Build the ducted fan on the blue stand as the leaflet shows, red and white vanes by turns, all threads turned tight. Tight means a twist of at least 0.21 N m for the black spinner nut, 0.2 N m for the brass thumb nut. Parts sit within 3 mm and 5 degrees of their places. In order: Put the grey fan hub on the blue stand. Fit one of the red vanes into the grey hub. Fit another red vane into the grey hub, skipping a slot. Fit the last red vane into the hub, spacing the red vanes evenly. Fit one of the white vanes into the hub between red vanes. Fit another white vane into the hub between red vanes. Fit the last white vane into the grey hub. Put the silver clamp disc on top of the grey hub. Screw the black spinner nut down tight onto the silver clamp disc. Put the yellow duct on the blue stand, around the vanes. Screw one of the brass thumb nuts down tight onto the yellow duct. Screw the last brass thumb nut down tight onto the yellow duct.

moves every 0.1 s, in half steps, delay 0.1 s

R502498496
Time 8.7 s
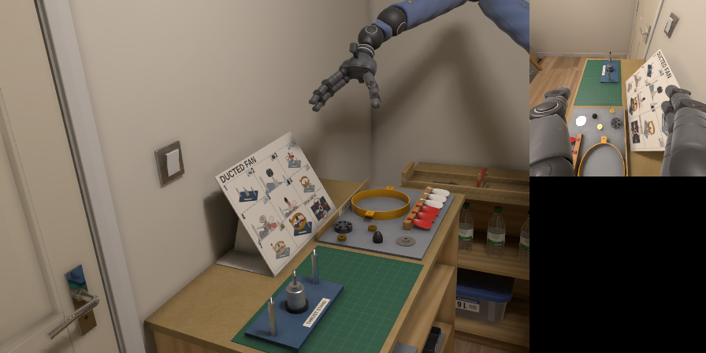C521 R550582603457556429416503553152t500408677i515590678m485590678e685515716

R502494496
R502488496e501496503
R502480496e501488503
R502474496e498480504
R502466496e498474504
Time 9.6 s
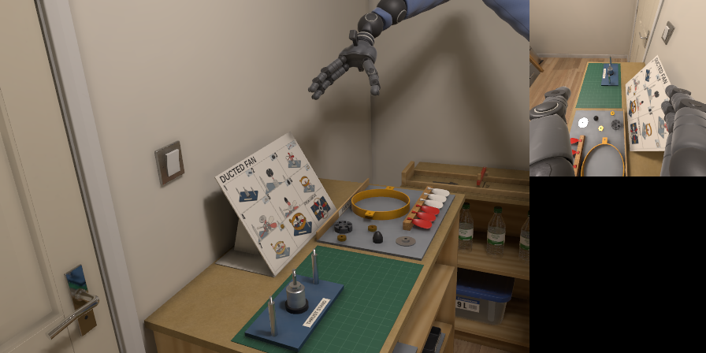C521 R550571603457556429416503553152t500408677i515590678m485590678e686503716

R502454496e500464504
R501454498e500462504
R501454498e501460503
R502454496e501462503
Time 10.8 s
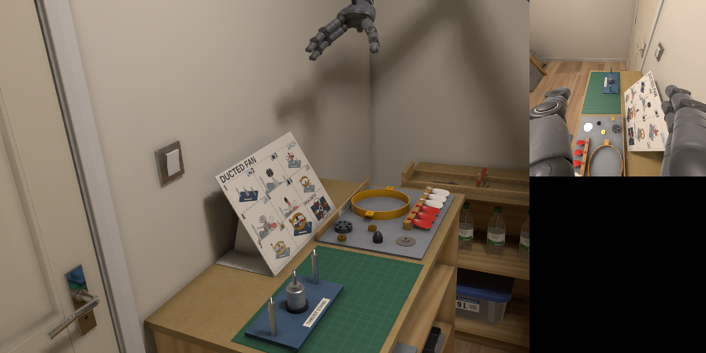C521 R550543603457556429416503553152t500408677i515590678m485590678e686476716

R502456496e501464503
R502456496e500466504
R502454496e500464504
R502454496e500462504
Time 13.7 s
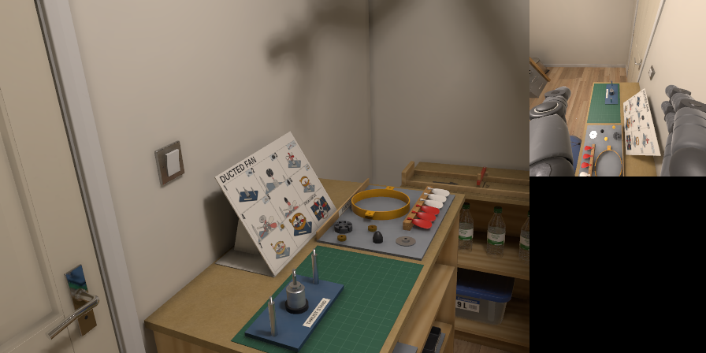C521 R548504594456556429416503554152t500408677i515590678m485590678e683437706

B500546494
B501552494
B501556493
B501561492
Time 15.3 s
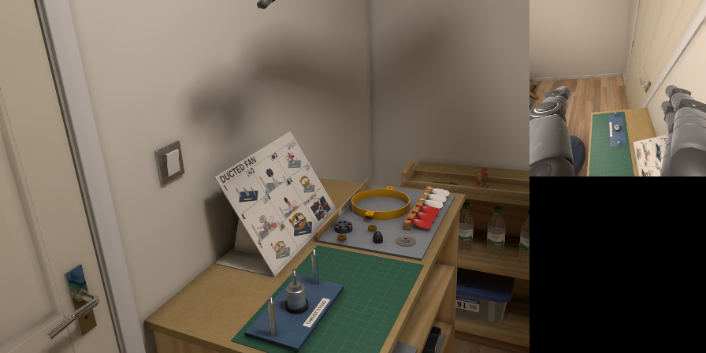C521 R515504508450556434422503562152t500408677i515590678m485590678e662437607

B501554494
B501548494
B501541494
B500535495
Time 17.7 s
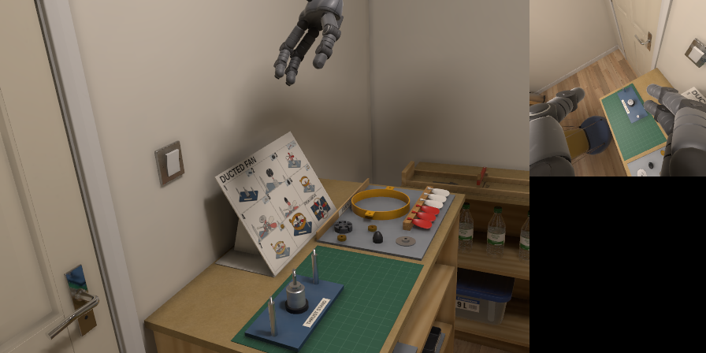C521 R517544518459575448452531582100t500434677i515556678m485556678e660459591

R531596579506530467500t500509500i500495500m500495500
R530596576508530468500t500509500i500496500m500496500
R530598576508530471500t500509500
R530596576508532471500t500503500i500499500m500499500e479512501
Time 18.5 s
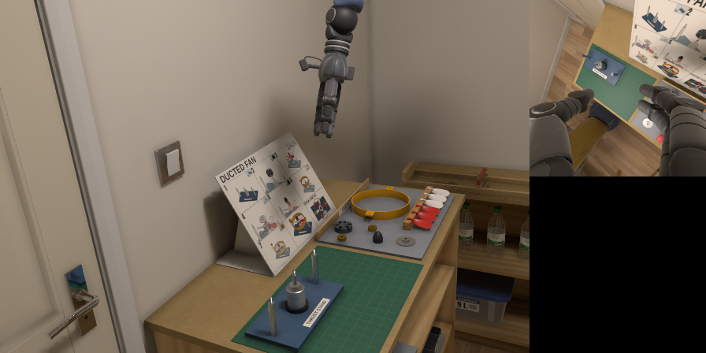C521 R531590555478593471513532594072t500451677i515545678m485545678e653469594

R530596576514536478500t500501500i500502500m500502500e462528500
R531598579514536478500i500505500m500505500e462528500
R529598578516536479500e460530499
R529600574516536481500e454538498
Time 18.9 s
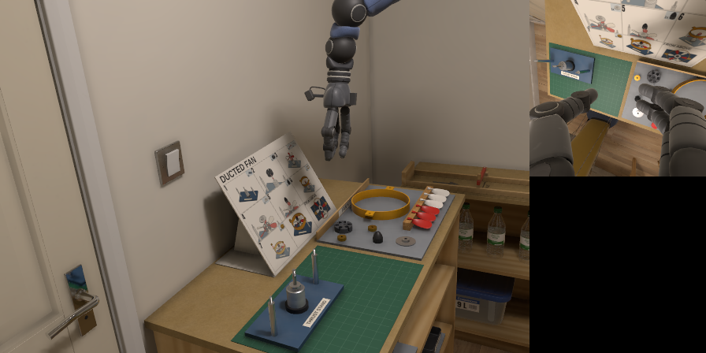C521 R538612573488598484541520589070t500453677i515546678m485546678e646475594

R527600570518536482500
R525606565518536482500
R521610556517536484500
R516612540514528489500e439560491
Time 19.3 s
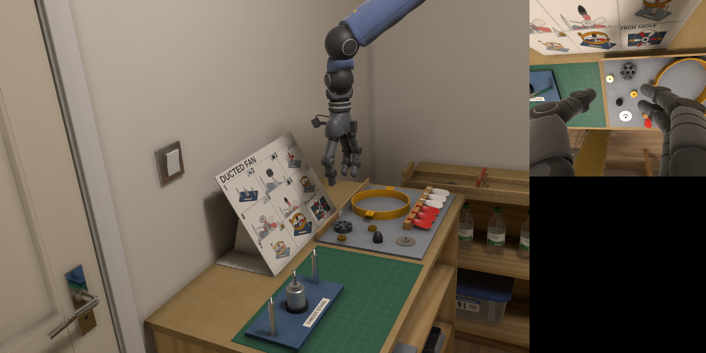C521 R543632586497600495563506578072t500452677i515546678m485546678e638482594

R510606523512518495500e450562492
R505582507508508497500e473566500
R503550499e493562505
R502520496
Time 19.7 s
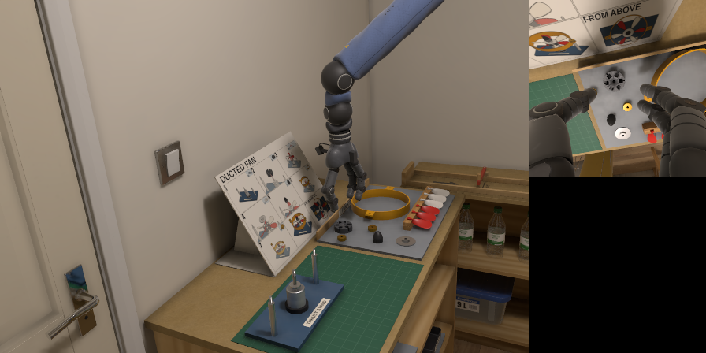C521 R545653591502600501571498570072t500452677i515546678m485546678e629497593

R502504496
hold
hold
hold
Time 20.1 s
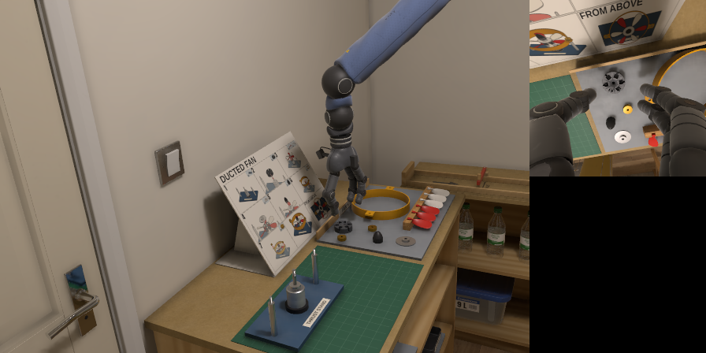C521 R545654591502600502571498570072t500452677i515546678m485546678e629499593

hold
hold
R500494496
hold
hold
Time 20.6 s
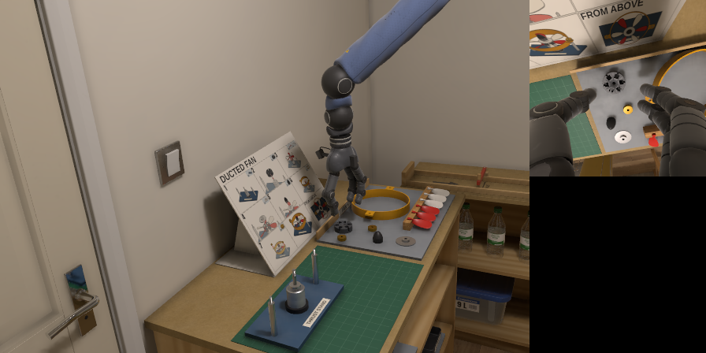C521 R545654591502600502571498570072t500452677i515546678m485546678e629498593

R502496496
hold
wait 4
R498510495e501528503
R494524495e502550505
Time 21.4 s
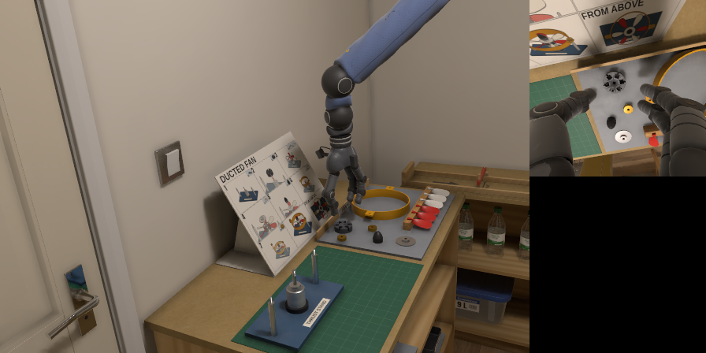C521 R545655591501600502571498570072t500452677i515546678m485546678e629500593

R494544495e500572504
R490556493
R497560494e498582499
R496544495
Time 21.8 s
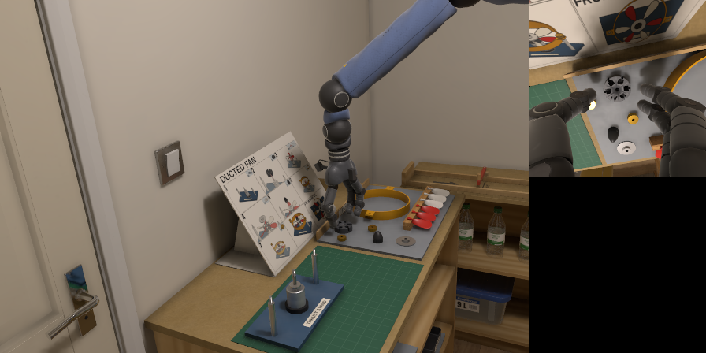C521 R543665590502600501571498570072t500452677i515546678m485546678e628510593

R504534497
R499516497
R502506496
hold
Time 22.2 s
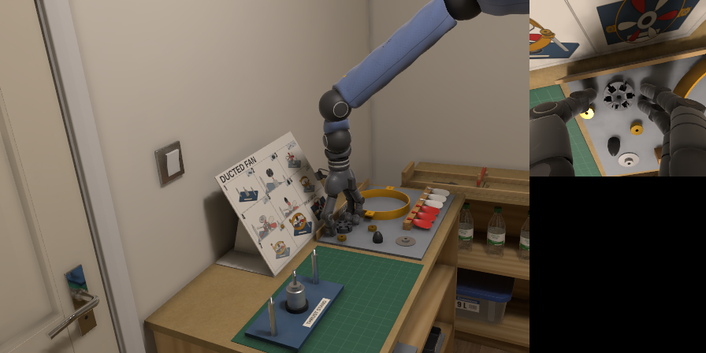C521 R543670590501600501571499570071t500453676i515546678m485546678e629518594

hold
R502500496t500502500i500499500m500499500
R502494496t500506500i500496500m500496500
Rt500511499i500491499m500491499
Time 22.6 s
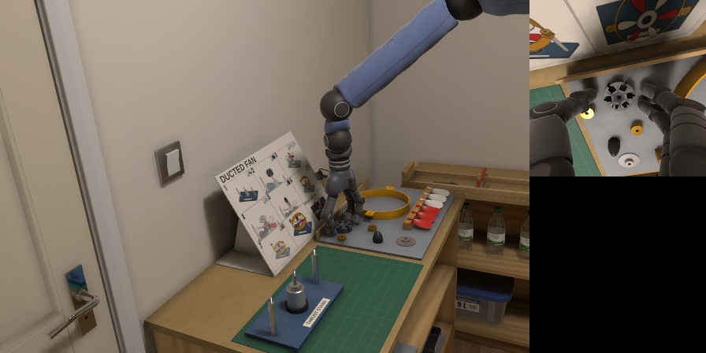C521 R543670590501600501571499570069t500454676i515545678m485545678e630518594

Rt500516497i500487498m500487498
Rt500515497i500488498m500488498
Rt500513498i500489499m500489499
R501494498t500511498i500490499m500490499
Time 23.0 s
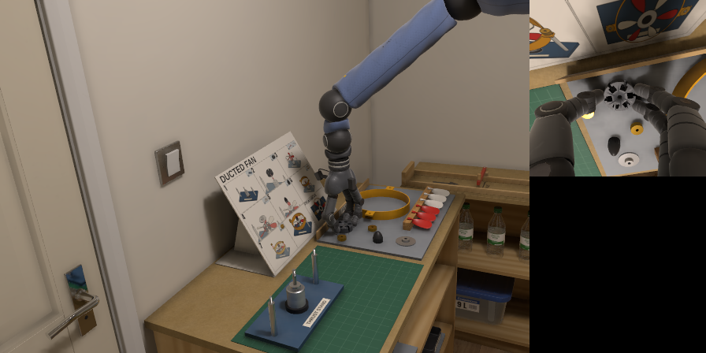C521 R543670590502600501571498570046t500467674i515536677m485535677e629518594

Rt500511498i500489499m500490499
Rt500512497i500489498m500489498
hold
Rt500513497
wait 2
R502492496
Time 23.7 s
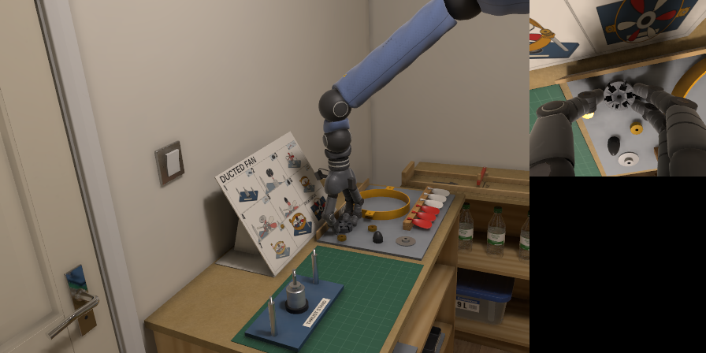C521 R543670590502600502571498570045t500467675i515534677m485534677e629518594

R502486496
R501478498
R501472498
R502466496
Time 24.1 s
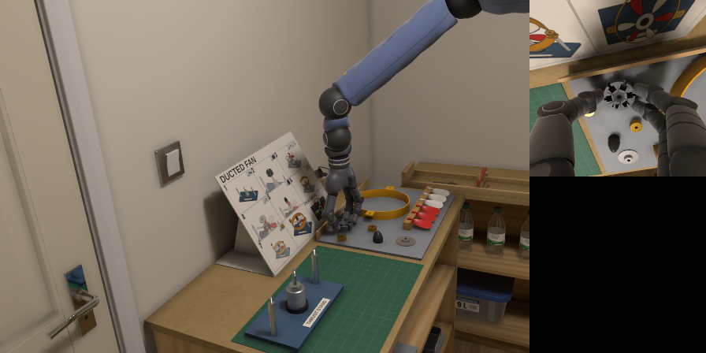C521 R543667590501600502571498570045t500467676i515534677m485534677e630516594

R502464496
R501474498
hold
hold
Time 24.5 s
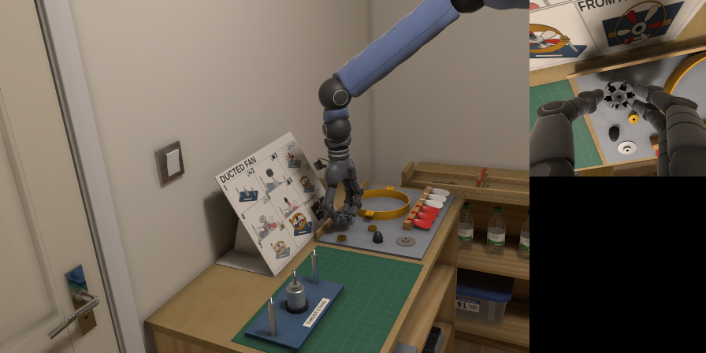C521 R543662590501600502571498570045t500467676i515534677m485534677e632514595

hold
R502480496
R501458494
R496428478500496500500
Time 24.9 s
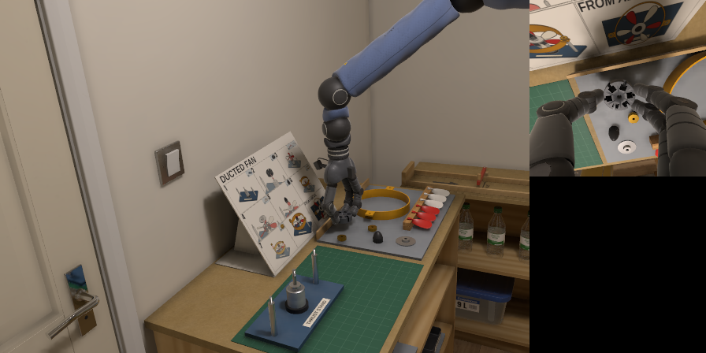C521 R543660590501600502571498570045t500467676i515534677m485534677e633512595

R487410455500492500500
R473418421500488500500e475460492
R463442393500484500500e453470482
R456466376501482498500
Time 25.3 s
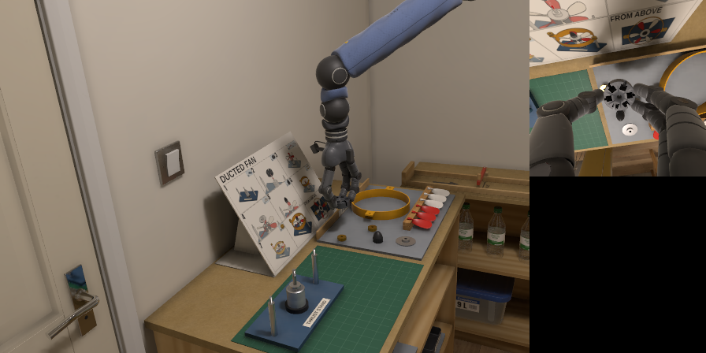C521 R540645581501600502568498574045t500467676i515534677m485534677e633505595

R458482372501484498500
R455480371500484500500
R459482371500482500500e419494460
R460480369500482500500e418492458
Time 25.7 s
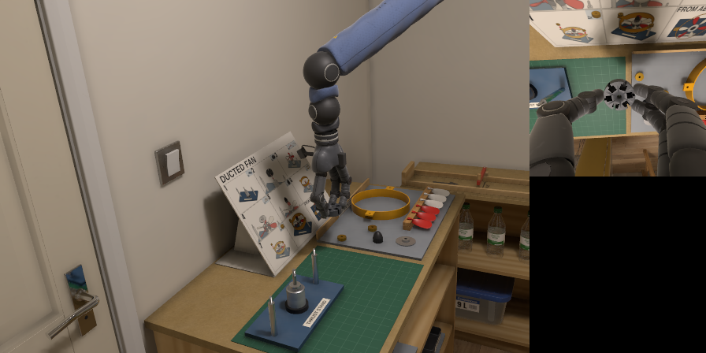C521 R531640555501600503558497581045t500467676i515534677m485534677e618502589

R459480371500484500500e415496451
R457482370500484500500e418498450
R456484371500482500500e415498442
R458482372500482500500
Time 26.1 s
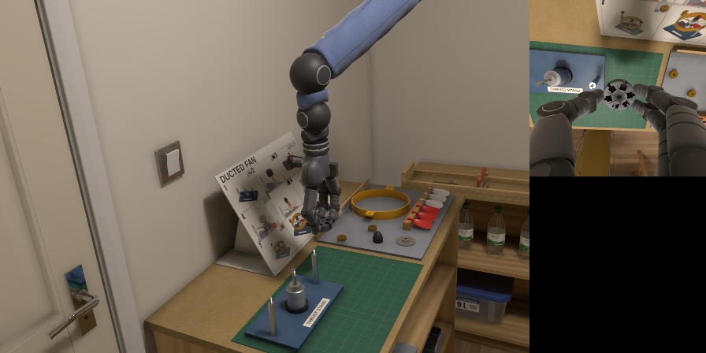C521 R521637528500600503547497588045t500467676i515534677m485534677e600500579

R460484373500484500500
R462492379500486500500
R466506392498488499500
R478522430
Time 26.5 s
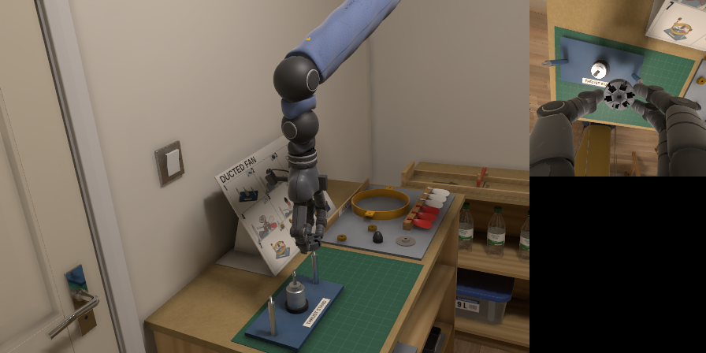C521 R512635502500600504536496593045t500467676i515534677m485534677e582500565

R491528470499498502500
R499520493
hold
hold
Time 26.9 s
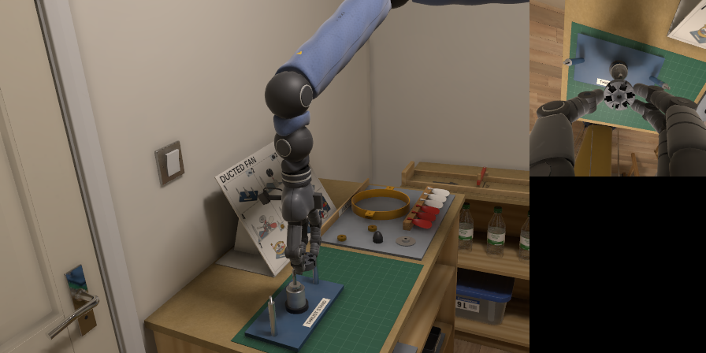C521 R509640493500600503533497594045t500467676i515534677m485534677e575505559

hold
hold
hold
hold
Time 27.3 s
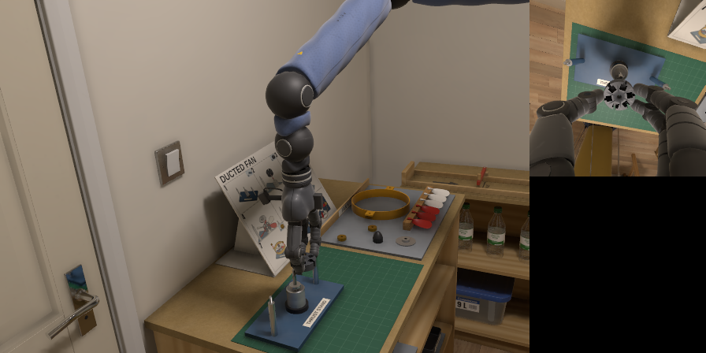C521 R509640492500600503533497594045t500467676i515534677m485534677e575504559

hold
hold
hold
hold
R489498503
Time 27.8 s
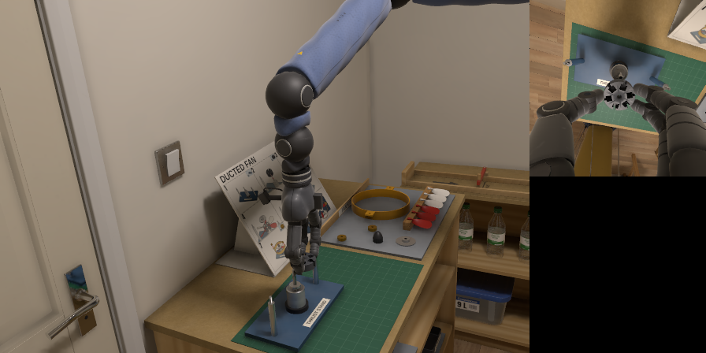C521 R509640493500600503533497594045t500467676i515534677m485534677e575504559

R474500511498500499500e493500492
R471508512
R478514511
R488512505
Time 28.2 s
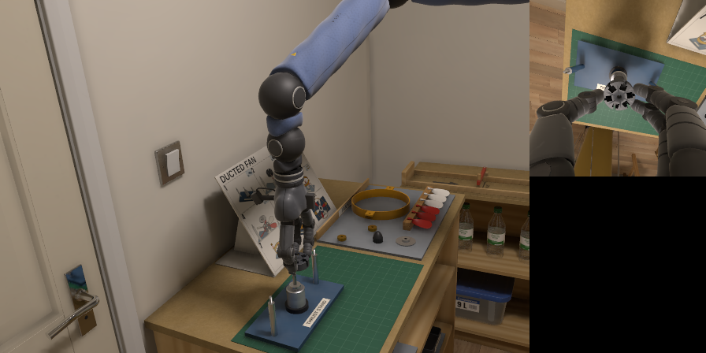C521 R504641495501600502533498594045t500467676i515534677m485534677e574505557

R498506499
R502502496
R502502496
R499502497
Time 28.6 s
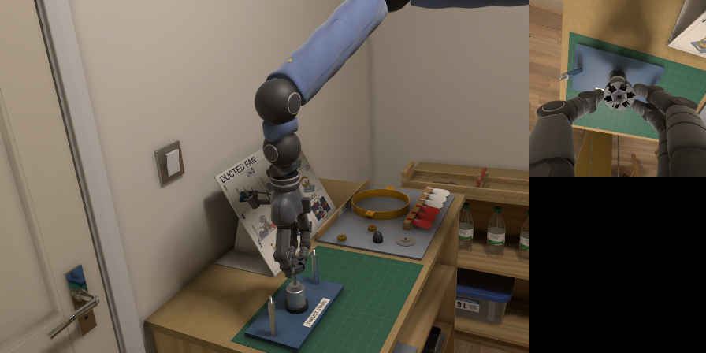C521 R503643496501600502533498594045t500467676i515534677m485534677e574506557

R501502498
R502500496
R502500496
hold
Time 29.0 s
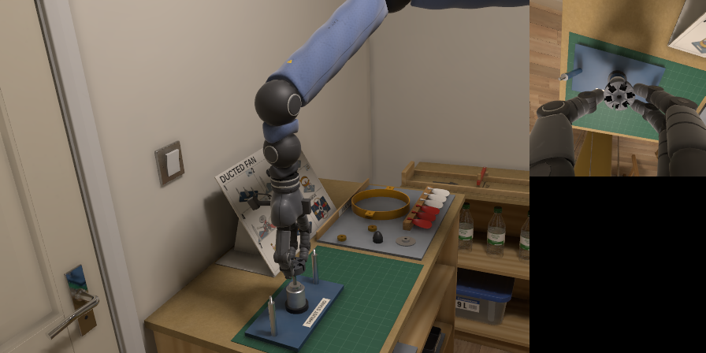C521 R503644496500600502533498594045t500467676i515534677m485534677e574507557

hold
R501510498
R501522498
R502532496
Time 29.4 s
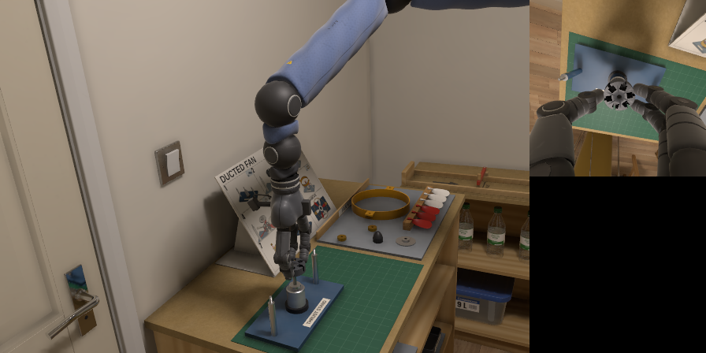C521 R503646496500600502533498594045t500467676i515534677m485534677e573508557

R502532496
R501526498
R501514498t500510498i500492499m500493499
Rt500503500i500497500m500498500
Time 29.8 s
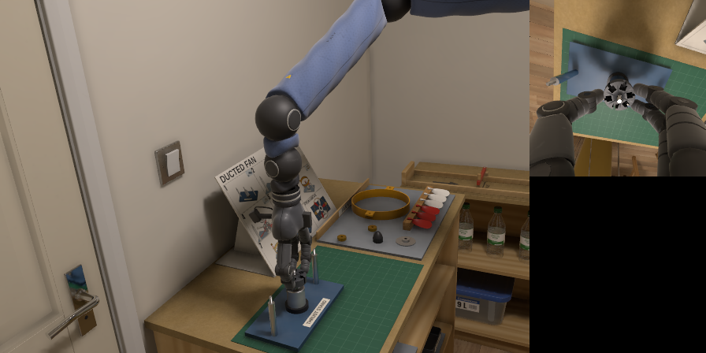C521 R503652496501600502533498594045t500467676i515534677m485534677e573512556

Rt500499500i500501500m500501500
Rt500498500i500502500m500502500
R501498498t500497500i500503500m500503500
Rt500497500i500504500m500504500
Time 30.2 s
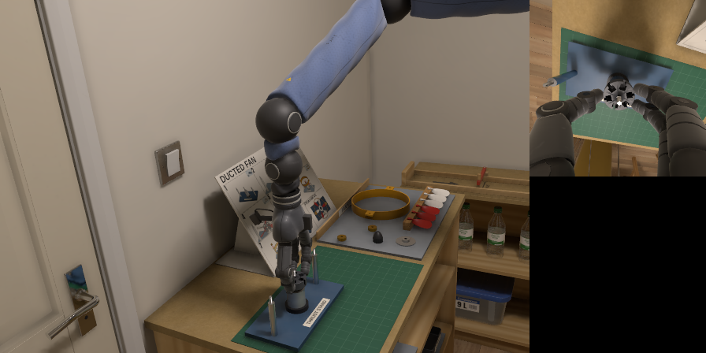C521 R503653496500600502533498594049t500464676i515536678m485536678e573512556

Rt500493500i500505500m500505500
Ri500505500m500505500
hold
hold
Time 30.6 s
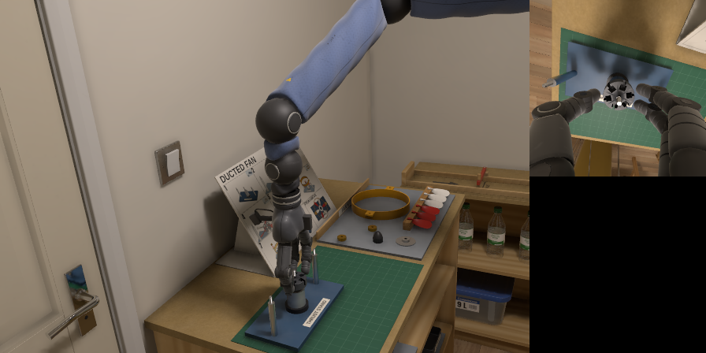C521 R503653496500600502533498594061t500458676i515541678m485541678e573512556

hold
hold
R502484496
R502470496
R502448496
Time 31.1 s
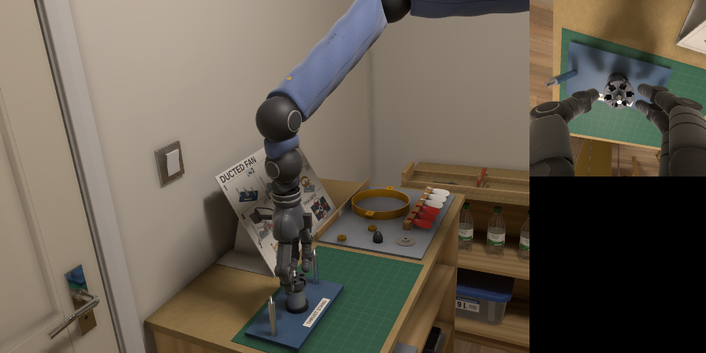C521 R503651496500600502533498594063t500457676i515542678m485542678e573512556

R502434496
R501440498
R501460498
R501480498
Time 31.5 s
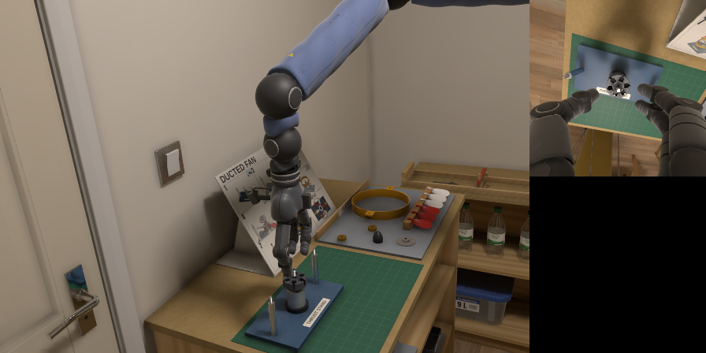C521 R503640496500600502533498594063t500457676i515542678m485542678e575505558

hold
hold
hold
hold
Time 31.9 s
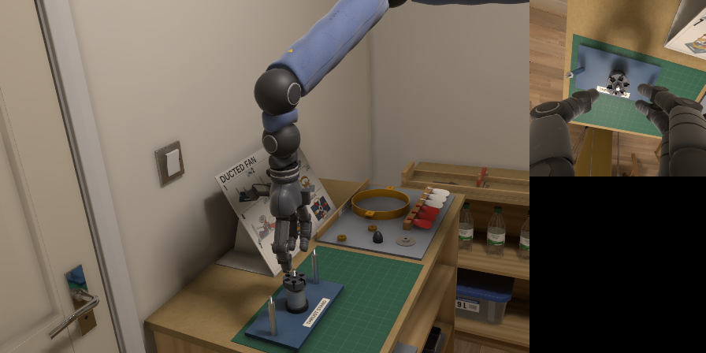C521 R503638496500600502533498594063t500457676i515542678m485542678e575504558

hold
R502496496
hold
R502498496
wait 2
Rt500497501i500503501m500503501
Rt500485504i500514503m500514503
Rt500472505i500525504m500525504
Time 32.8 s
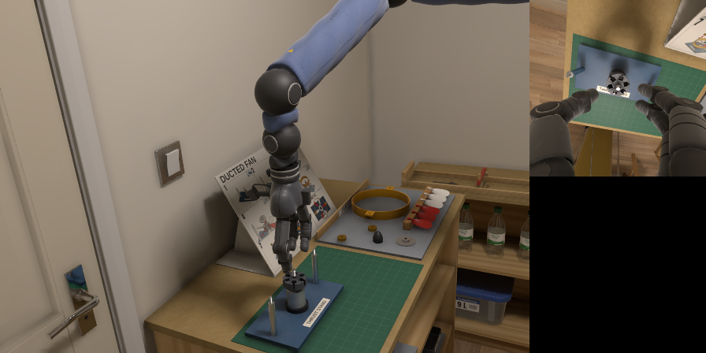C521 R503638496500600502533498594067t500455677i515544678m485544678e575504558

Rt500463501i500539500m500539500
Rt500468497i500535497m500535497
Rt500482496
Rt500490497
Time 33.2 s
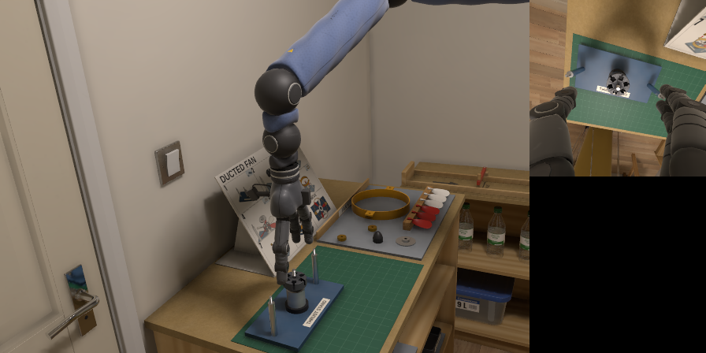C521 R503638496500600502533498594149t500414679i515586680m485586679e575504558

Rt500494498
Rt500496499
R506498501t500512500i500492500m500492500
R512498506t500513500i500488500m500488500
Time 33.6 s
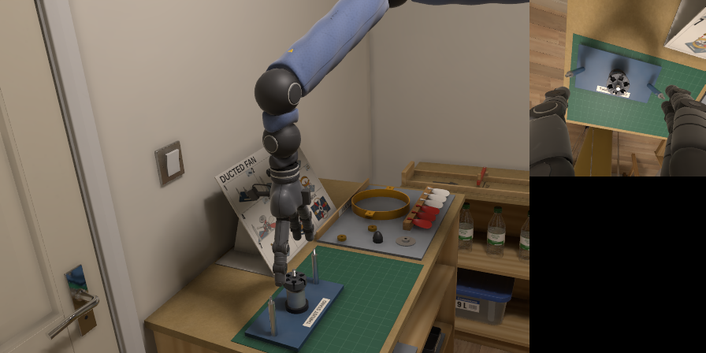C521 R503639496500600502533498594152t500411677i515588679m485588678e575504558

R527498518500500504500t500511499i500489499m500489499
R545500535502500513500t500508499i500490499m500490499e549496548
R565502549508500524500t500507500i500489500m500489500
R576504558513500536500t500506500i500488500m500488500
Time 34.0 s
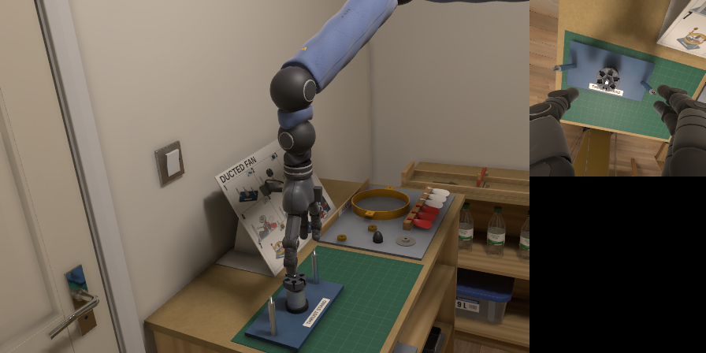C521 R510639502494600504533498594128t500424677i515574678m485574678e581503564

R582504563520500544500t500506500i500488500m500487500
R584504564525502547500t500507500i500489500m500488500
R581504560527504543500t500507500i500488500m500488500e582524554
R581506558526504536500t500508500i500488500m500488500e584546550
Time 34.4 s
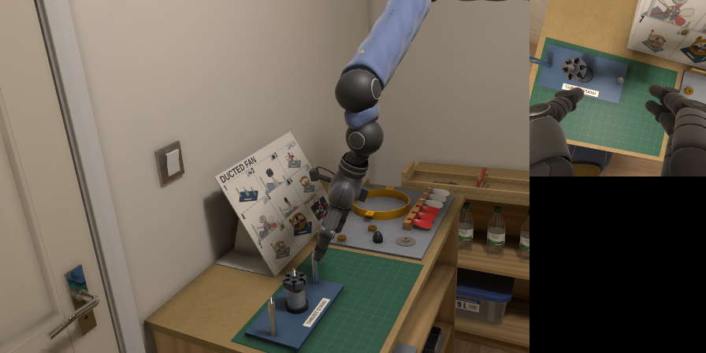C521 R526640516464591519535495593105t500432677i515560678m485559678e601504580

R579506561525506526500t500509500i500488499m500488497e587560550
R580506567523506512500t500509500i500488493m500488492e575548539
R579504566519506503500t500509500i500488488m500487486e576538532
R577506565517508498500t500509500i500487484m500487486e575542530
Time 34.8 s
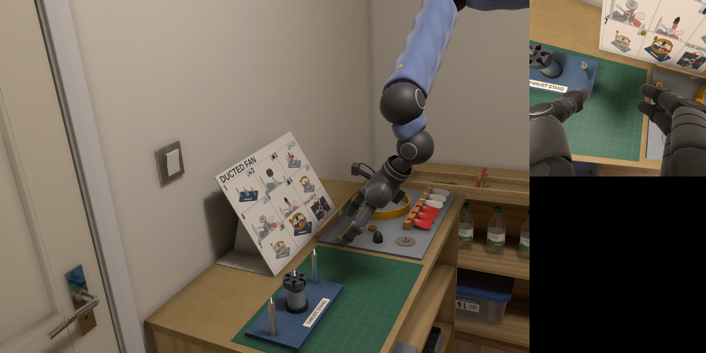C521 R545641532452580536540484590074t500444677i515541671m485540670e621515591

R577506565516508495500t500510498i500489489m500489491e566528525
R577504565516508495500t500512491i500490494m500491496e553510519
R577504565516508495500t500512485i500498498m500498498e550504517
R577502565516506495500t500511485i500496499m500497499e554498517
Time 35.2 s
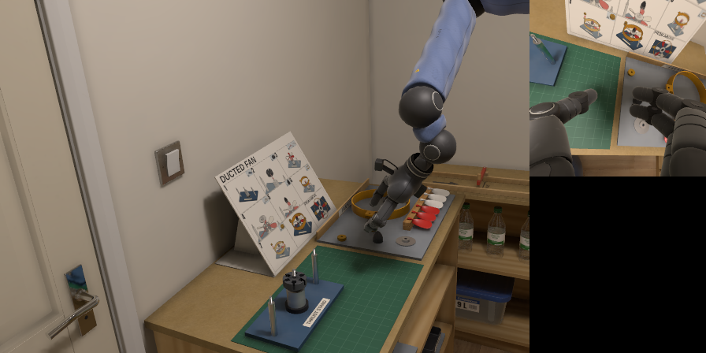C521 R562643547457577546544473586047t500459668i515529660m485529660e634518595

R575504564515506492500t500510491e556500518
R576504566514508489500t500508496e561500518
R576502566508508484500t500505500i500500501m500500501e583492523
R577502565498506478500t500496503i500498499m500498499e616480524
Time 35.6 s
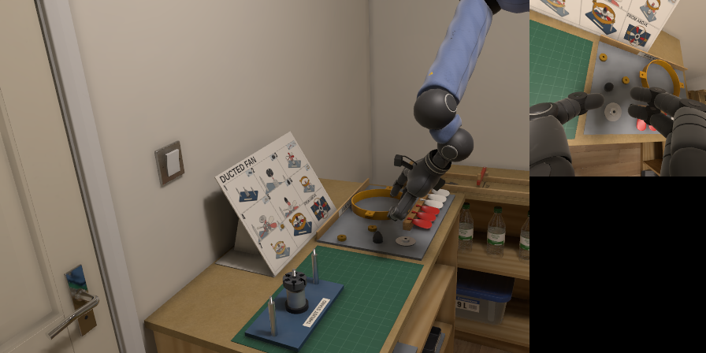C521 R576644560463575554545464581035t500469659i515527660m485527660e643518598

R576506566488506471500t500494501i500499500m500499500e643478525
R573508567479504467500t500502499
R563522560472504467500t500506498e639500507
R556552549470502471500e605518502
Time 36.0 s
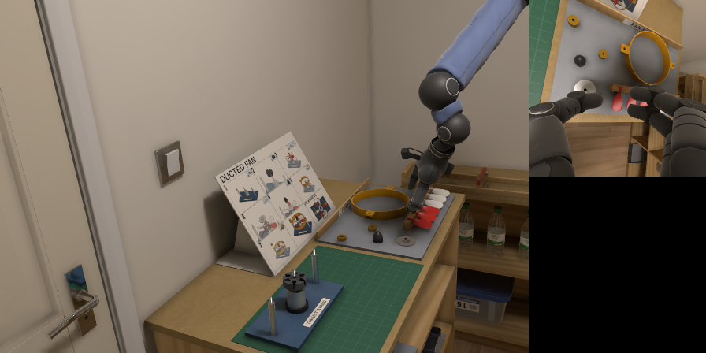C521 R594648575484588544540465585035t500469659i515526660m485526660e675514602

R539564538474502477500e560526497
R518568521480500483500e522534498
R506558505487500491500e502532496
R504540497e497520496
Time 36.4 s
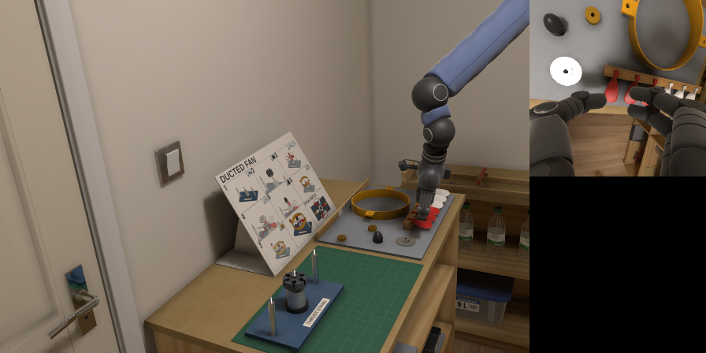C521 R600662581496595530536474589032t500472659i515526660m485526660e681520602

R503520495e502514496
R502504496500500500500
hold
hold
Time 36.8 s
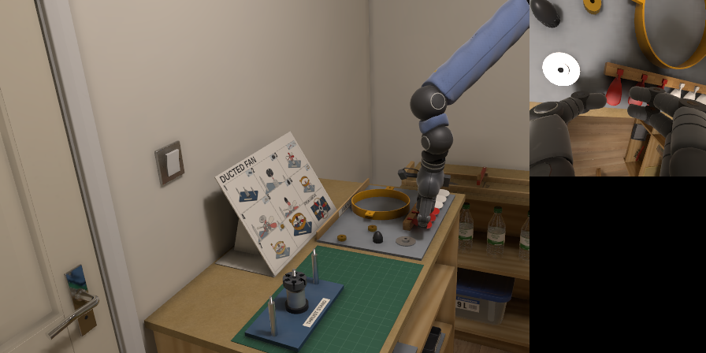C521 R600665581497596529536474590032t500472659i515526660m485526660e681522601

hold
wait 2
R500496496
hold
hold
